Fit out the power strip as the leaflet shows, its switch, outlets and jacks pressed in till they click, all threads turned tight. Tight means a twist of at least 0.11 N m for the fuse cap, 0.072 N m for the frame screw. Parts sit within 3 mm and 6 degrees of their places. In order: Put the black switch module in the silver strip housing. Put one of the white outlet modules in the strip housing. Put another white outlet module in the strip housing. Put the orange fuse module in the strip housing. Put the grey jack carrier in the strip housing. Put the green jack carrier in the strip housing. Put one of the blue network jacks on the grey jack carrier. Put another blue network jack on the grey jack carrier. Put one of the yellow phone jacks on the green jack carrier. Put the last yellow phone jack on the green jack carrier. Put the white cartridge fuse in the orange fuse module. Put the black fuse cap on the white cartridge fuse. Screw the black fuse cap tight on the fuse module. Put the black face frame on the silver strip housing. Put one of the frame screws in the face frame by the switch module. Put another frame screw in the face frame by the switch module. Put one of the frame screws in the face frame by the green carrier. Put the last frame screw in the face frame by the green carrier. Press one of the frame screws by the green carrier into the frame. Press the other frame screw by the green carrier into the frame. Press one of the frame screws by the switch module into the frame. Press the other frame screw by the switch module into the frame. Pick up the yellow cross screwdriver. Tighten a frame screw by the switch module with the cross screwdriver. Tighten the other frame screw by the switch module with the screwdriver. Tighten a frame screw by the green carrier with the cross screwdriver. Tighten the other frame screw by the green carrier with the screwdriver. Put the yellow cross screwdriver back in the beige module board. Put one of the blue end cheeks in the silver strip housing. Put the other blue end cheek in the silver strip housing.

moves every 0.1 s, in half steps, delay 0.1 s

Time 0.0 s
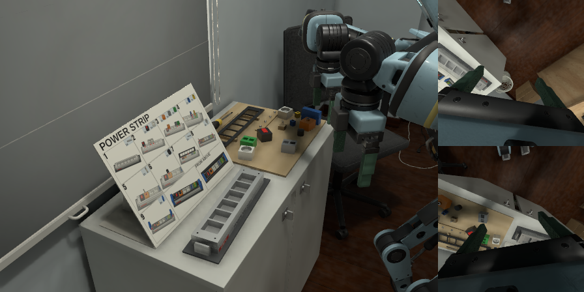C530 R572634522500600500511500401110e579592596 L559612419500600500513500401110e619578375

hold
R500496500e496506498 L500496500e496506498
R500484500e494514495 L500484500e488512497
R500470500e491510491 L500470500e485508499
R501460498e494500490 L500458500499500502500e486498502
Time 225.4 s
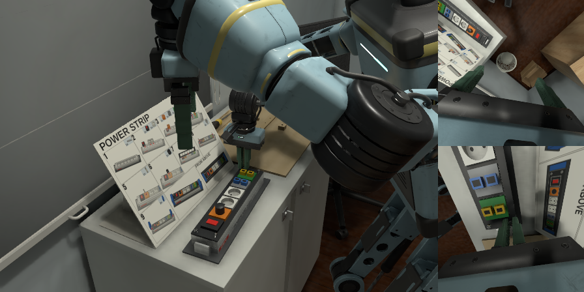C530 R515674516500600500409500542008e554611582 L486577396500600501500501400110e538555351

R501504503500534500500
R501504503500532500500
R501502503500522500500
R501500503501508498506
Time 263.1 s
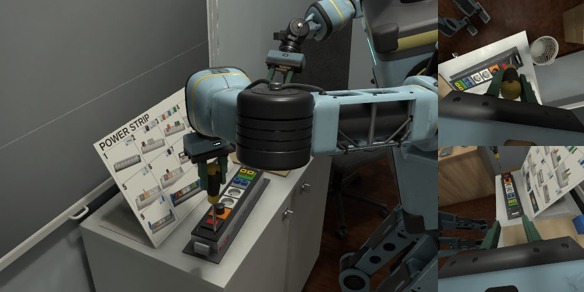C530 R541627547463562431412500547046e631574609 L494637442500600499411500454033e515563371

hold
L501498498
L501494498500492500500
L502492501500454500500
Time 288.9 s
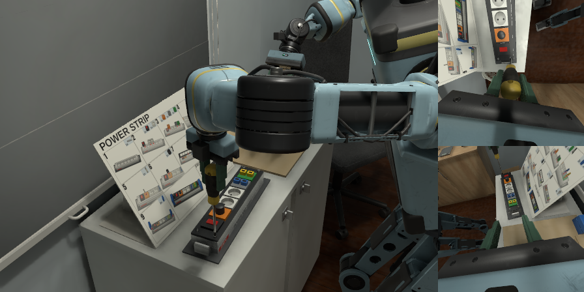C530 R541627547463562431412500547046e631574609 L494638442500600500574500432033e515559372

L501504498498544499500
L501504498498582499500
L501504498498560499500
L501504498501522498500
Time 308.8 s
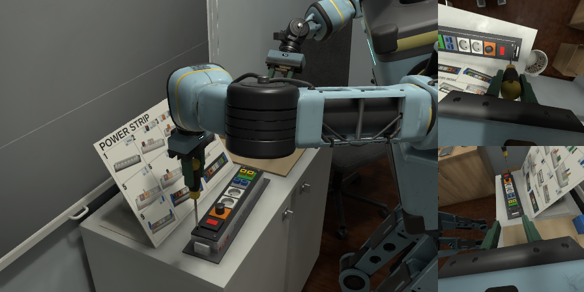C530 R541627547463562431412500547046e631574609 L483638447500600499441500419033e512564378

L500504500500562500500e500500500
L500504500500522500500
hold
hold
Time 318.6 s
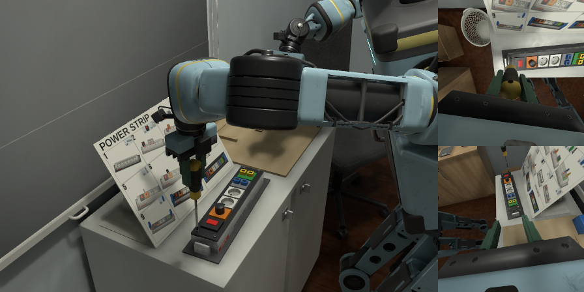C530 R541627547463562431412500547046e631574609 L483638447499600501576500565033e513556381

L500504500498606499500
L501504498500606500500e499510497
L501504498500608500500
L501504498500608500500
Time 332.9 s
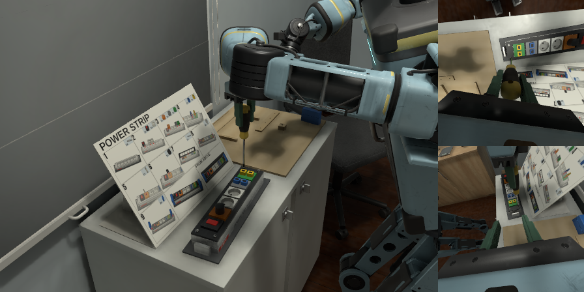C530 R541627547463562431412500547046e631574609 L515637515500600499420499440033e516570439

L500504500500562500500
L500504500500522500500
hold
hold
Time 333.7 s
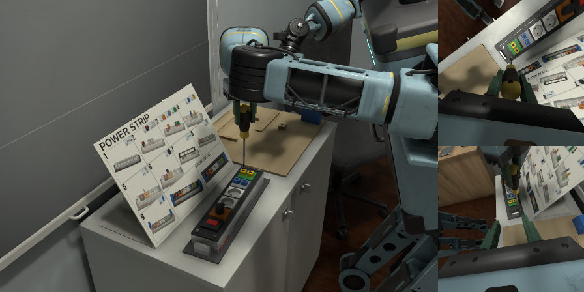C530 R541627547463562431412500547046e631574609 L515637515500600499405500467033e515571439

L502498501500398500500
L499500502500396500500e502488501
L499500502500396500500
L501498503500396500500
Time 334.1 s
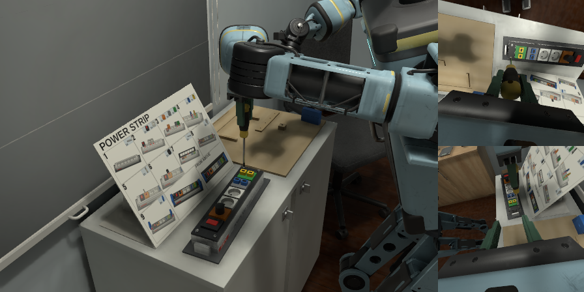C530 R541627547463562431412500547046e631574609 L515636515501600499454500411033e516569439

L500500500500396500500
L498500499500396500500
L498500499500396500500
L499500502500394500500
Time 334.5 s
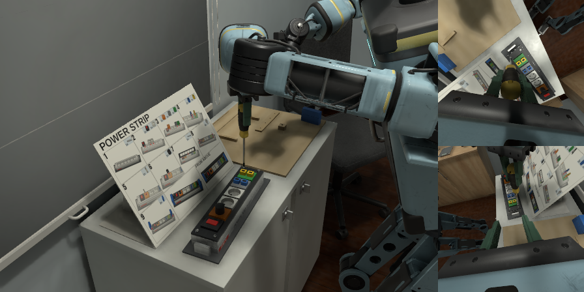C530 R541627547463562431412500547046e631574609 L515636515501600500532499405033e516568439

L499500502500396500500
L500500500500396500500e502484501
L498500499500394500500
L498498499500396500500
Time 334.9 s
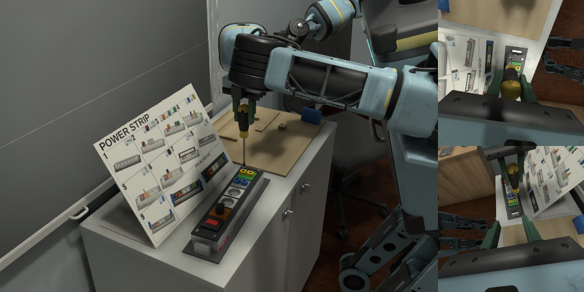C530 R541627547463562431412500547046e631574609 L515636515501600500590499457033e516566440

L498500499500394500500
L498500499500394500500
L500500500500394500500
L500500500500394500500
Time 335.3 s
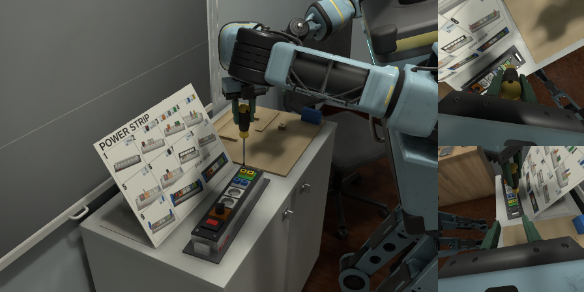C530 R541627547463562431412500547046e631574609 L515636515501600501594499535033e517563440

L501500498500394500500
L501498498500396500500e508476506
L501500498500396500500
L500498500500396500500
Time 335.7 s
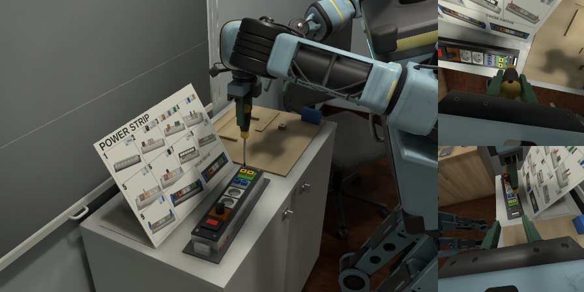C530 R540627547463562431412500547046e631574609 L515636515500600501540499592033e518560440

L501502498498396499500
L498500499498402499500
L500506500500440500500
L500510500500486500500
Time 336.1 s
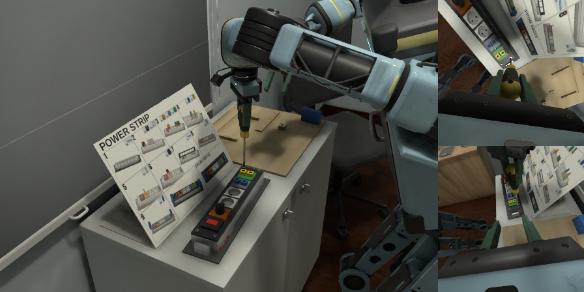C530 R541627547463562431412500547046e631574609 L515637515500600500468499595033e519556442

L500508500500542500500
L502504501500586500500
L500504500500606500500
L499504502501610498500
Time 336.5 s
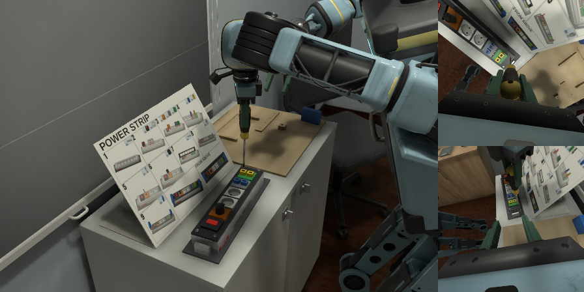C530 R541627547463562431412500547046e631574609 L515637515499600501507499600033e519558441

L499504502501610498500
L502504501500610500500
L502504501500608500500
L500504500501608498500
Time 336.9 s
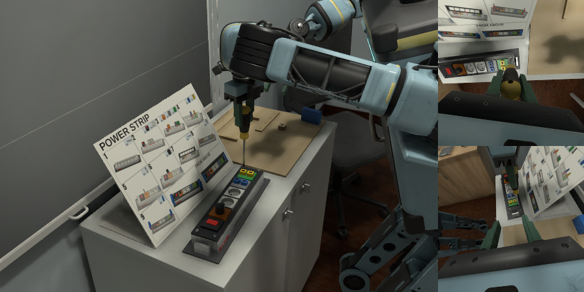C530 R541627547463562431412500547046e631574609 L515637515499600501578500563033e517562440

L500504500501610498500e496514498
L502504501501610498500
L502504501500610500500
L502504501500610500500
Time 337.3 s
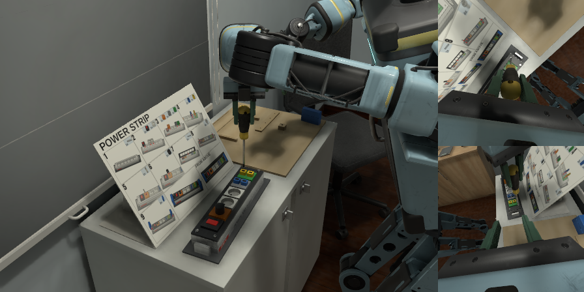C530 R541627547463562431412500547046e631574609 L515637515501600501599500487033e517564440

L502504501500610500500
L500504500501610498500
L501504498501612498500
L503504499500610500500
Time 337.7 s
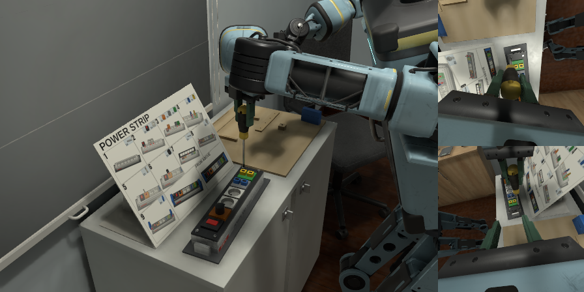C530 R541627547463562431412500547046e631574609 L515637515501600500557500418033e516567440

L503504499500608500500
L500504500498610499500
L500504500499610497500e500504500
L501504498501608498500
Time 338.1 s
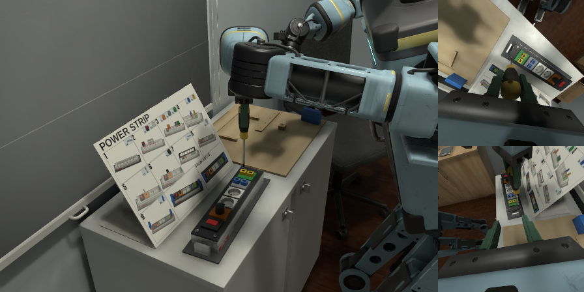C530 R541627547463562431412500547046e631574609 L515638515501600499479499402033e516569440

L501504498500608500500
L501504498500610500500
L501504498500610500500
L499504497500602500500
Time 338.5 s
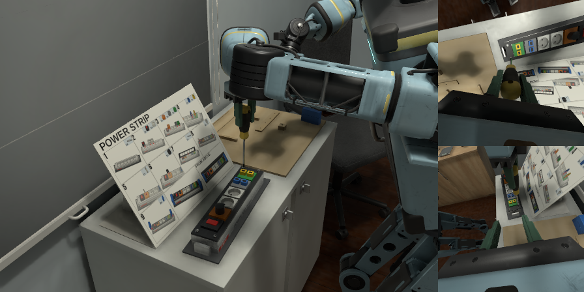C530 R541627547463562431412500547046e631574609 L516638515499600499414499448033e516570439

L498504499499564497500
L500504500
L502504501500504500500
L503504499500502500500
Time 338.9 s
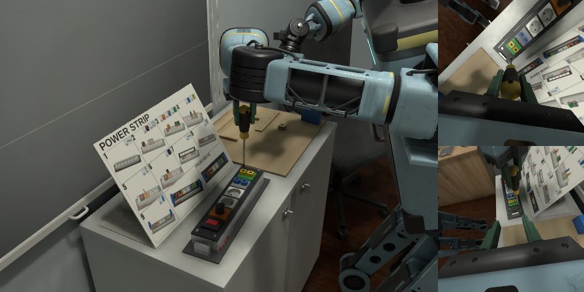C530 R541627547463562431412500547046e631574609 L515638515500600499401499483033e516571439

hold
hold
L500498500
L500494500501494498500
L500492500501456498500
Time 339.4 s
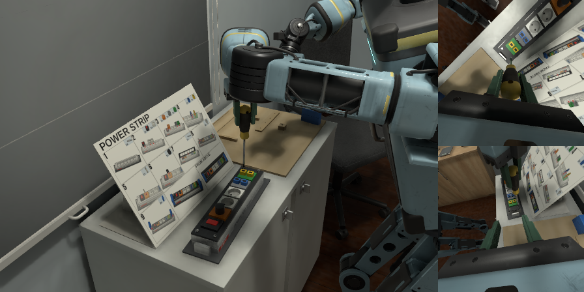C530 R541627547463562431412500547046e631574609 L515638515499600499401499484033e516571439

L500494500500416500500
L502498501500400500500
L501500503500396500500e503488504
L499500502500396500500
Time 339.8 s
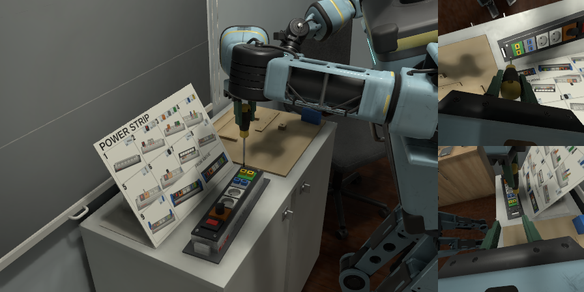C530 R541627547463562431412500547046e631574609 L516636515500600499423500436033e516570439

L499500502500394500500
L500500500500394500500
L500500500500394500500
L499500502501394498500
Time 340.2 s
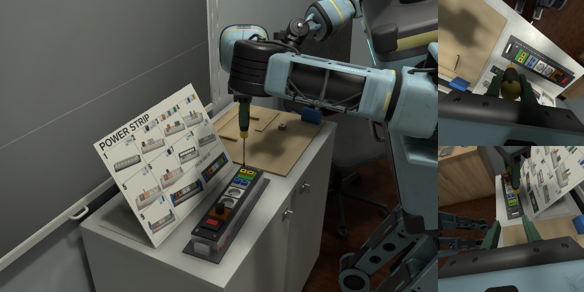C530 R541627547463562431412500547046e631574609 L516637515501600499492499400033e516568440

L499500502501396498500
L498498499500396500500e502484501
L498500499500394500500
L500500500500394500500
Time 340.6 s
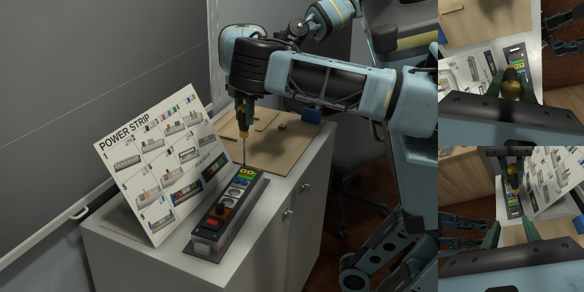C530 R541627547463562431412500547046e631574609 L515636515502600500566499425033e516566439

L498500499500394500500
L498500499500396500500
L498500499500394500500
L500498500500396500500
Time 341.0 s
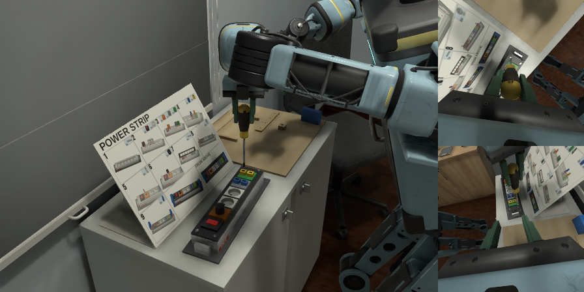C530 R541627547463562431412500547046e631574609 L515637515501600501600499495033e516564439

L500498500500394500500e505480507
L500500500500394500500
L498500499500396500500
L501500498500396500500
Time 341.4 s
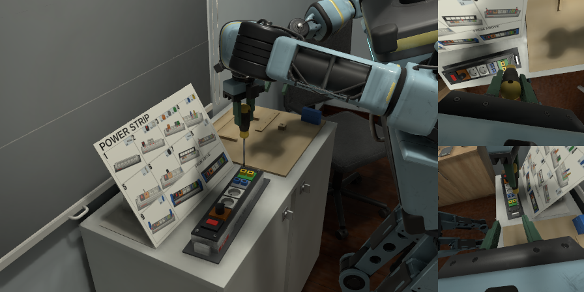C530 R541627547463562431412500547046e631574609 L515636515500600502573499568033e517560440

L501500498500394500500
L501500498500394500500
L501500498498402499500
L500504500498440499500
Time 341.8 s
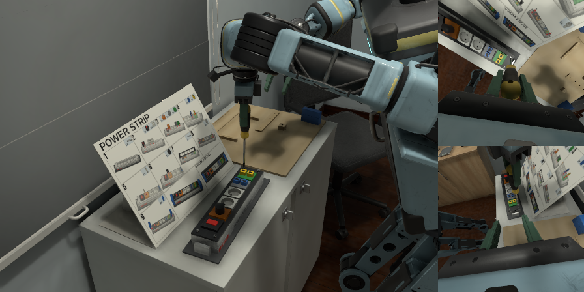C530 R541627547463562431412500547046e631574609 L515637515499600501501499600033e519557441

L500510500500488500500
L500510500500542500500
L500504500500584500500e495510496
L500504500501602498500
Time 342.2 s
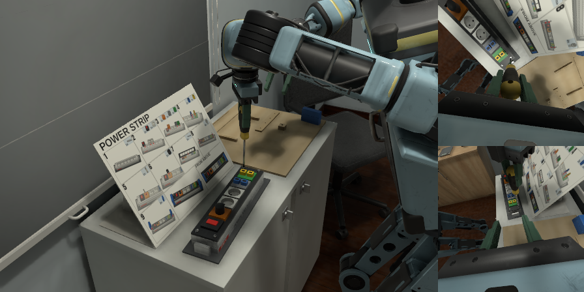C530 R541627547463562431412500547046e631574609 L515637515499600500489499599033e519557442

L499504502501606498500
L499504502500608500500
L502504501500608500500
L502504501501606498500
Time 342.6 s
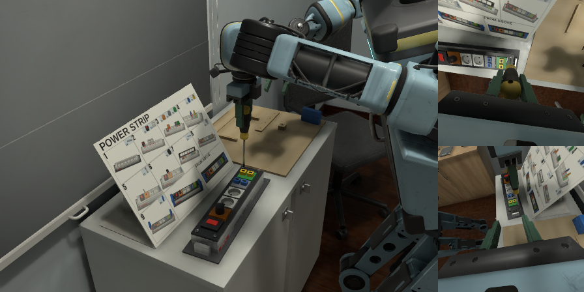C530 R541627547463562431412500547046e631574609 L515638515500600501562500578033e518561441

L500504500501608498500
L502504501501608498500
L502504501500608500500
L502504501500606500500e499510502
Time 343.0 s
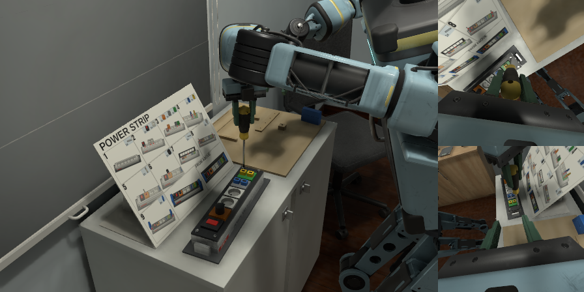C530 R541627547463562431412500547046e631574609 L515638515500600501600500510033e517564440

L502504501499608497500
L502504501499608497500
L503504499501608498500
L503504499501606498500
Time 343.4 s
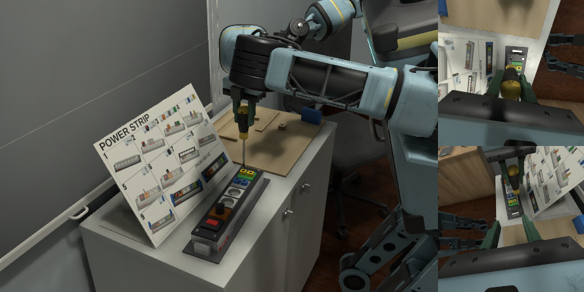C530 R541627547463562431412500547046e631574609 L515638515501600500576499435033e517566440

L503504499500608500500
L503504499500608500500
L501504498501606498500
L501504498499606497500
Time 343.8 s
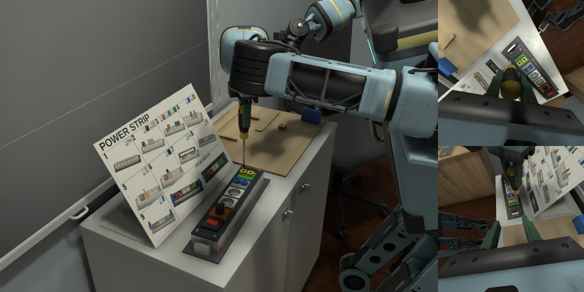C530 R541627547463562431412500547046e631574609 L516638515500600499506499400033e516569440

L501504498499608497500e500504500
L501504498500608500500
L501504498500606500500
L500504500498608499500
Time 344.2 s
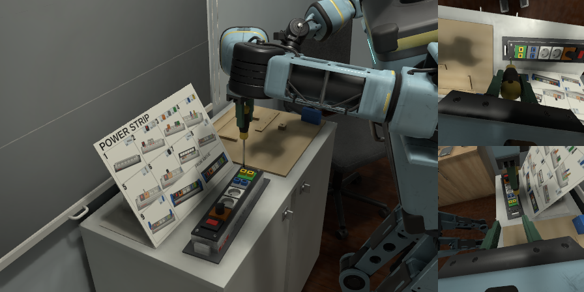C530 R541627547463562431412500547046e631574609 L515638515500600499433499426033e516570439

L498504499498600499500
L501504498501564498500
L501504498
hold
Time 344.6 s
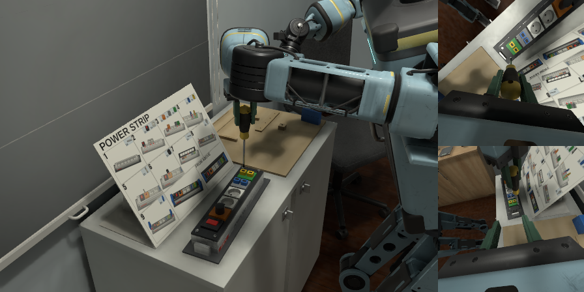C530 R541627547463562431412500547046e631574609 L515638515499600499402499483033e516571439

hold
L502498501
L500494500498494499500
L500492500500456500500
L502494501500416500500
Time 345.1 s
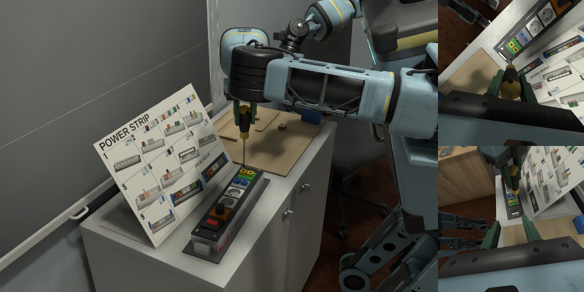C530 R541627547463562431412500547046e631574609 L515637515500600499402499483033e516571439

L502498501501400498500
L499500502501396498500e501490503
L497500501500394500500
L500498500500396500500
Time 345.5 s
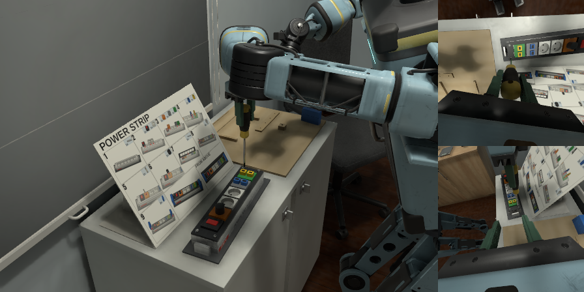C530 R541627547463562431412500547046e631574609 L515637515501600499437500422033e516569439

L500500500500396500500
L499500502500396500500
L499500502500394500500
L499500502500394500500
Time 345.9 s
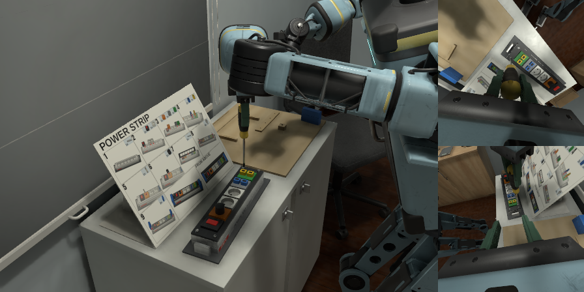C530 R541627547463562431412500547046e631574609 L515637515501600500511499401033e516568439

L500500500500394500500
L500500500500394500500e502484501
L498500499500394500500
L498498499500396500500
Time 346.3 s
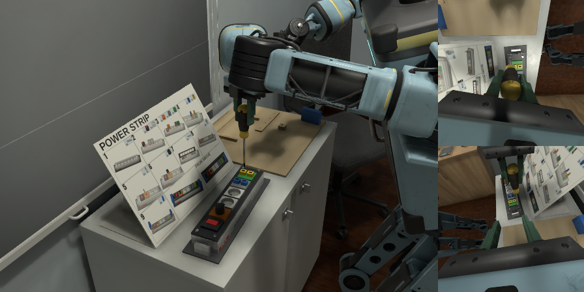C530 R541627547463562431412500547046e631574609 L515637515501600500579499439033e516566440

L500498500500394500500
L498500499500394500500
L498500499500394500500
L500500500500396500500
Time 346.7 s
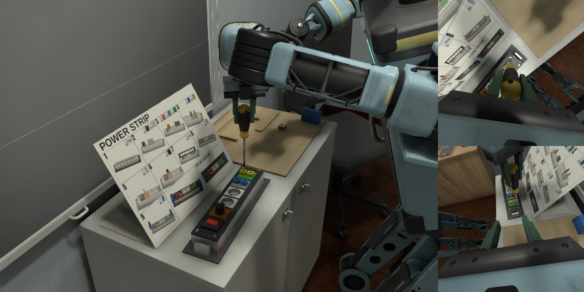C530 R541627547463562431412500547046e631574609 L515637515501600501599499515033e517563440

L500500500500396500500e507478503
L501500498500394500500
L501498498500394500500
L501500498500396500500
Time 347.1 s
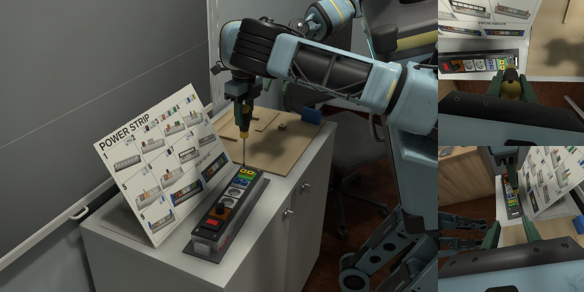C530 R541627547463562431412500547046e631574609 L515637515500600501558499581033e518559440

L500500500500394500500
L500500500498402499500
L500506500500440500500
L500512500500486500500
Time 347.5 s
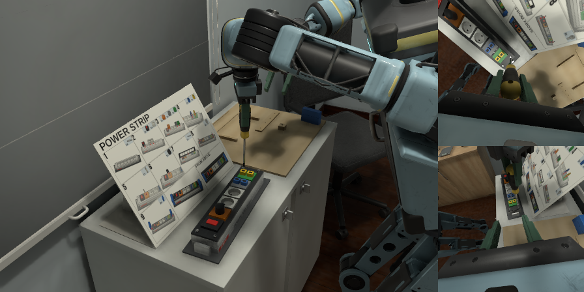C530 R541627547463562431412500547046e631574609 L515637515499600501484499599033e519556442

L500508500500542500500
L500504500500584500500
L500504500500604500500
L500504500500608500500
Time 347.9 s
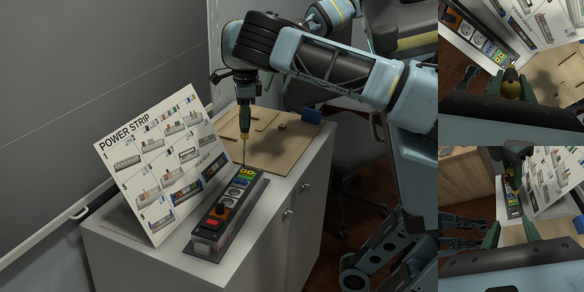C530 R541627547463562431412500547046e631574609 L515638515499600501507499600033e519558441

L500504500500608500500
L499504502501608498500e495516497
L499504502499608497500
L502504501500608500500
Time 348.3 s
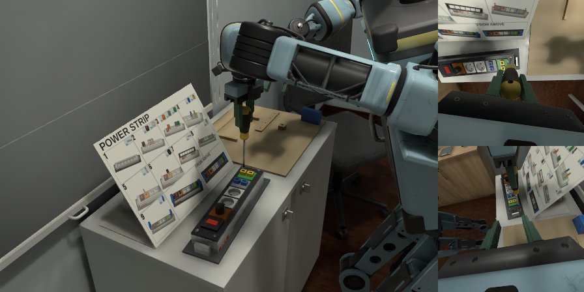C530 R541627547463562431412500547046e631574609 L515638515500600501577499564033e517561440

L502504501500608500500
L502504501501606498500
L502504501501606498500
L502504501500608500500
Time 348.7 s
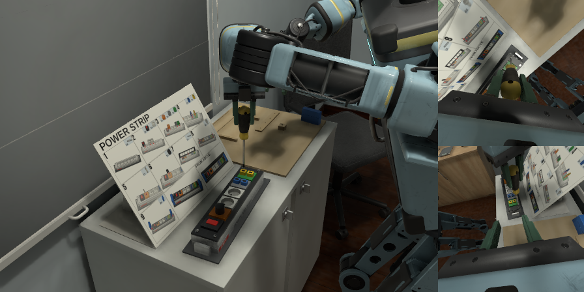C530 R541627547463562431412500547046e631574609 L515638515501600500599499490033e517565440

L503504499501608498500
L501504498501608498500e498508499
L503504499501608498500
L503504499500606500500
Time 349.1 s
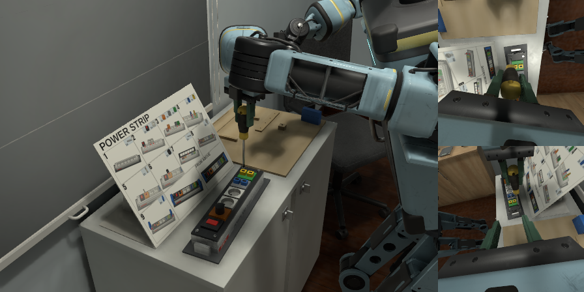C530 R541627547463562431412500547046e631574609 L515638515501600500562499421033e516567440

L503504499500608500500
L500504500499608497500
L500504500499606497500
L501504498501608498500
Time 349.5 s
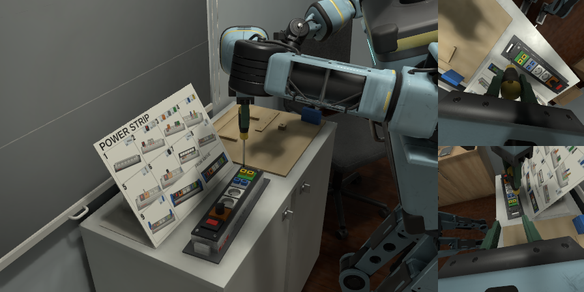C530 R541627547463562431412500547046e631574609 L515638515500600499487499401033e516569440

L501504498500606500500
L501504498500608500500
L501504498500608500500
L499504497501600498500
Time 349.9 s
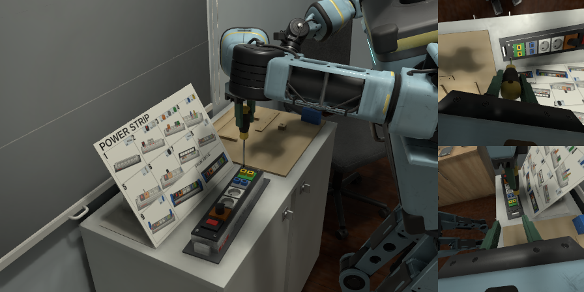C530 R541627547463562431412500547046e631574609 L515638515500600499420499440033e516570439

L500504500499562497500e500500500
L500504500498522499500
L503504499500506500500
hold
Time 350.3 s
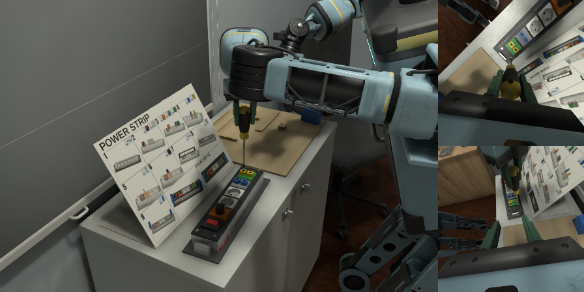C530 R541627547463562431412500547046e631574609 L515638515499600499401499484033e516570439

hold
L500498500
L500494500498494499500
L502492501498456499500
